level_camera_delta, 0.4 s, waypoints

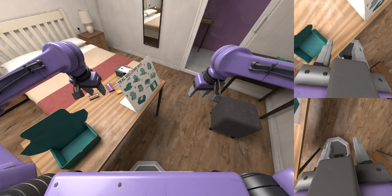R 241 363 310, 0 97 22, 100 0 -1, 50. L -241 357 317, 0 98 21, 100 0 0, 50. Base. Head 0 52. Camera 716, 0 79 62, 100 0 0

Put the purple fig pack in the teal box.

R499500500500500500500 L499500499500500500500 B500500440 E500500
